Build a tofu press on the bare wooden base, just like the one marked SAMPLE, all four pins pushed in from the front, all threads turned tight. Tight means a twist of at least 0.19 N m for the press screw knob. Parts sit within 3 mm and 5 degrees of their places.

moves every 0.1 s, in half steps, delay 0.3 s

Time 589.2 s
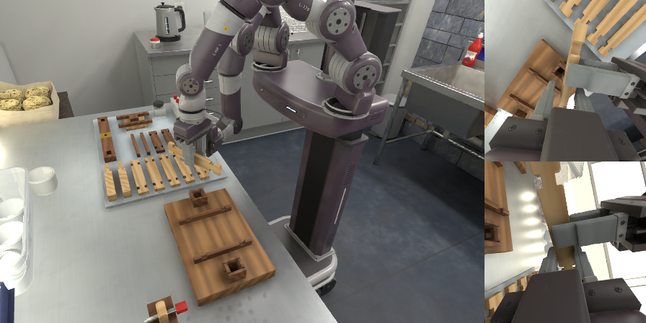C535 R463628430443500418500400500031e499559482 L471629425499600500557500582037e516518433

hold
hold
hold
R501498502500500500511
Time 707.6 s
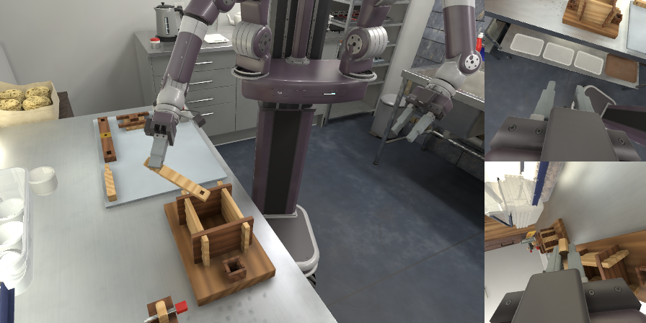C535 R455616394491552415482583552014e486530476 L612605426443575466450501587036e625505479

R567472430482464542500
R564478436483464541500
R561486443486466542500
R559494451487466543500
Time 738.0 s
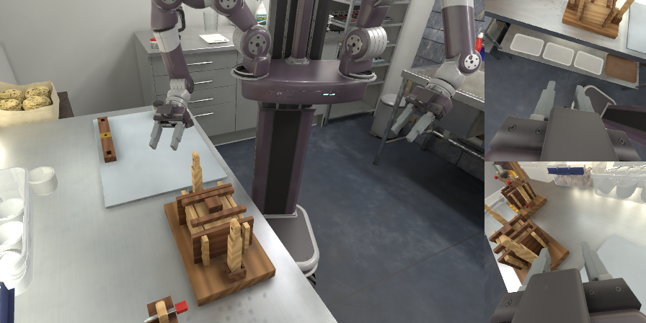C535 R444629440478551417408516534058e451531487 L612605426443575466450501587036e625506480

R451518531508556490500
R451518535507556489500
R452520537506554487500
R451520542504556483500
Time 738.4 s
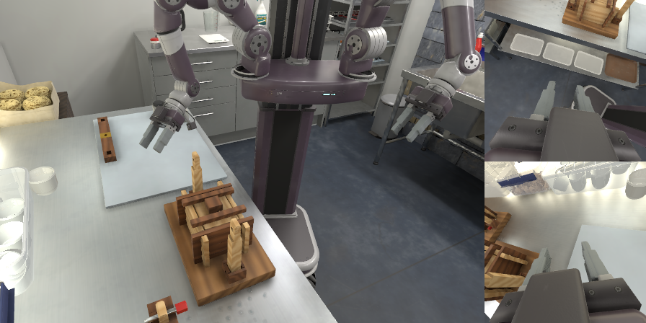C535 R433634445452559435430520569058e454531481 L612605426443575466450501587036e624506480

R448522549503554482500
R444524558498552478500
R440526566495550473500
R440526570493548469500
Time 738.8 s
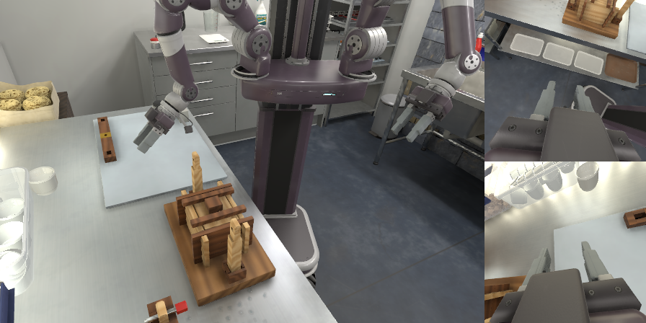C535 R422638454438567459465523591058e455531477 L612605426443575466450501587036e625506480

R441526572494546468500
R441526572494546468500
R442524569494546468500
R444526568494546468500
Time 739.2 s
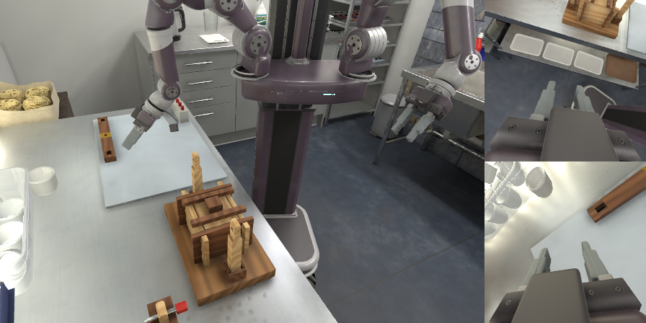C535 R409645468443579477505531595058e449530485 L612605426443575466450501587036e625506480

R446526569496546467500
R446524569496544467500
R445524567494544468500
R445526567494544468500
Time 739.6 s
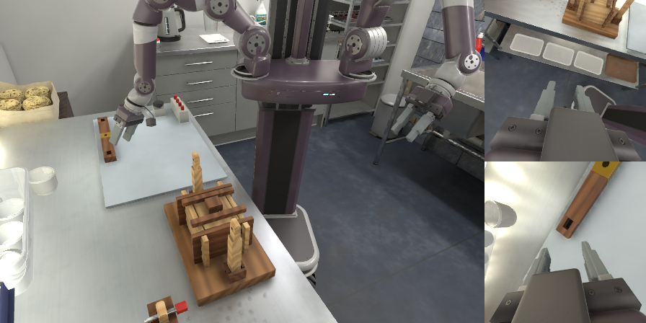C535 R396651483459591491544528585058e443533493 L612605426443575466450501587036e625506480

R447526571496544467500
R449528569499546468500
R454528562500544469500
R463522551499534475500
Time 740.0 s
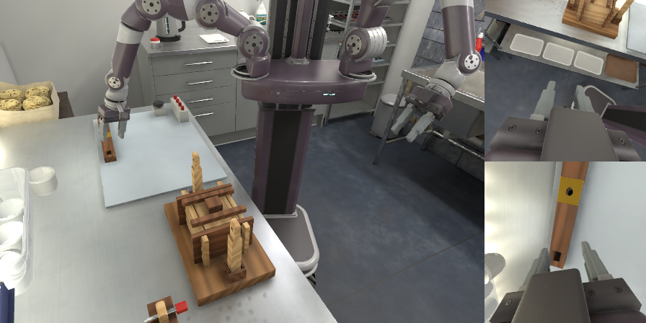C535 R384657497481598498575516564058e436544502 L612605426443575466450501587036e625506480

R477514535499524484500
R490508518502512492500
hold
hold
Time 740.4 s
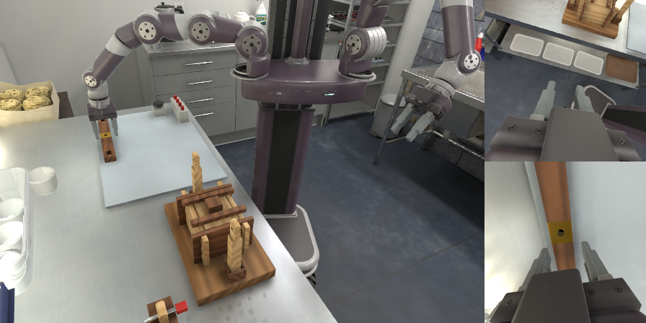C535 R375662508500600499591500542058e431563508 L611605426443575466450501587036e625506480

hold
R498504501498500501500
R497512502
R497522502
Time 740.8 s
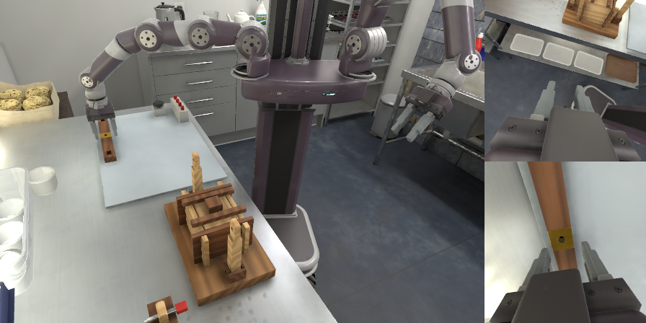C535 R375663508501600500591499541058e431565508 L612605426443575466450501587036e625506480

R500528500
R502524499
R502516499
hold
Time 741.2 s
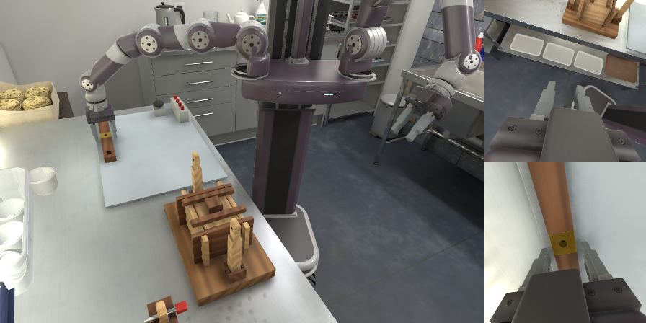C535 R374667509501600500591499541058e431572509 L611605426443575466450501587036e625506480

hold
R503500501500500500460
R503500501500500500460
R502500499500500500461
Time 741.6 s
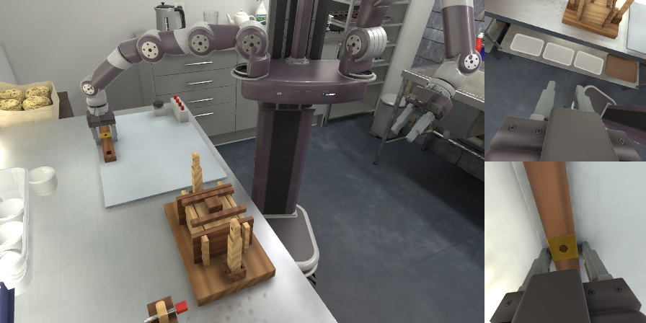C535 R374670508501600500591499541058e432574509 L612605426443575466450501587036e625506480

hold
hold
hold
R500486500
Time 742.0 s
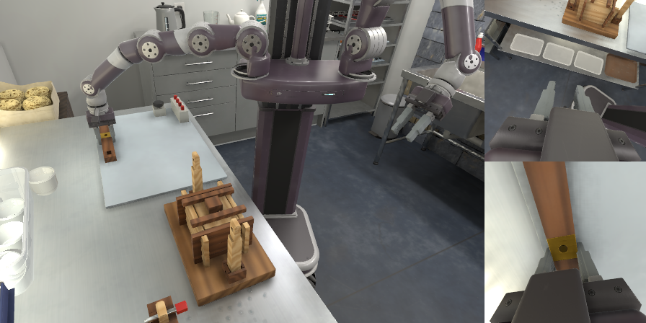C535 R374670509501600500591499541040e432574509 L612605426443575466450501587036e625506480

R500472500
R501452502
R508436497501498502500
R526424477501482502500
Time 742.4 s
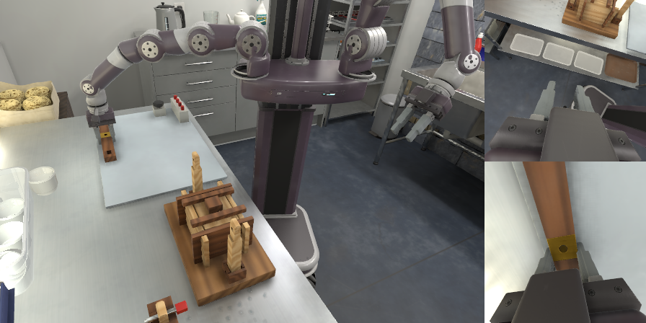C535 R374668508501600500591499541040e431572509 L611605426443575466450501587036e625506480

R546424453500464500500
R561432436499452498500
R567442430499446498500
R569450429501446497500
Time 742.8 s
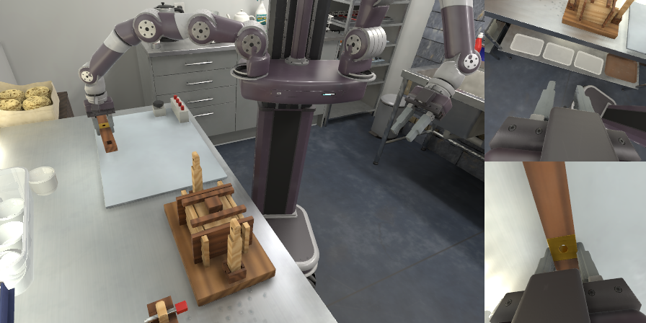C535 R378654504500600500585500553040e433552506 L612605426443575466450501586036e625506480

R569456429501446497500
R568460427499446498500
R569462429499446498500
R569462429499444498500
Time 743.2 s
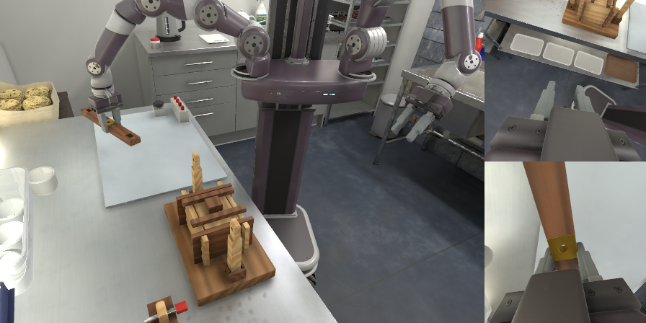C535 R393643489500600500557500582040e440534497 L611605426443575466450501586036e625506480

R569464429499444498500
R567466430500446500500
R569468429500446500500
R569466429499444498500
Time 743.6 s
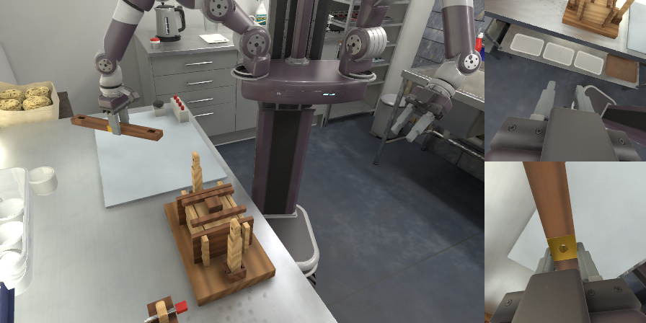C535 R407636473501600500519500598040e448524488 L612605426443575466450501586036e625506480

R569466429499444498500
R569466429499444498500
R569468429499446498500
R569468429499446498500
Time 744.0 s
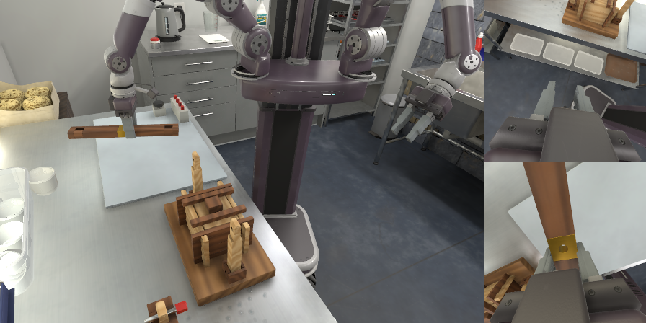C535 R422629458501600500478500597040e458516479 L611605426443575466450501587036e624506480

R569468429500444500500
R569468429498444501500
R569468429497446499500
R570470431499446498500
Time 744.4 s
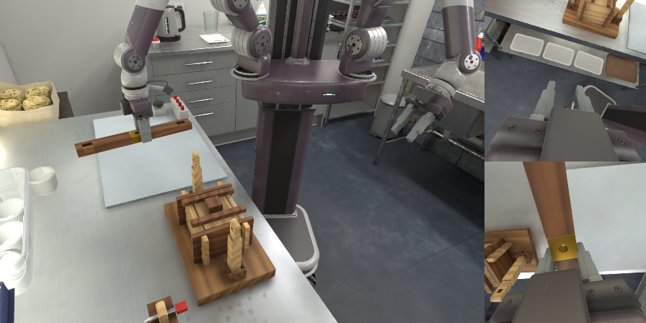C535 R436623443501600501440500580040e469511471 L612605426443575466450501586036e624506480

R570472431499444498500
R569472429497444499500
R569474429497446499500
R571478429498446501500
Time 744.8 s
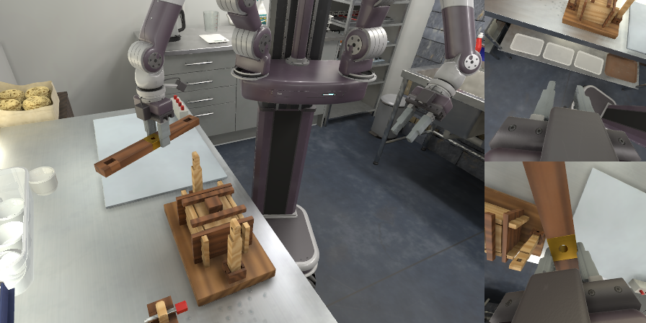C535 R451618428501600501413501549040e479509465 L612605426443575466450501586036e624506480

R570482428498444501500
R570488428497444499500
R573494431499446498500
R569504433498448501500
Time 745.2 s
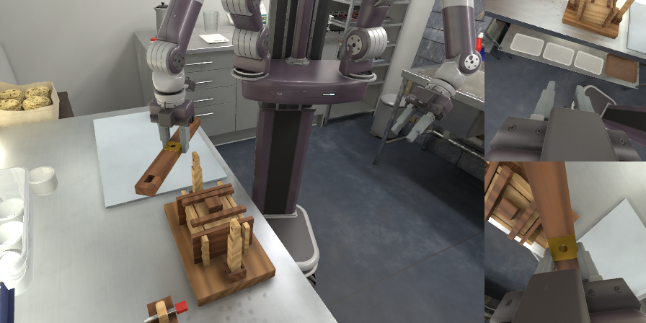C535 R466614413501600501400500510040e488509459 L612605426443575466450501586036e624506480

R565510438498452501500
R555512452497462499500
R538510467497472499500
R520504483
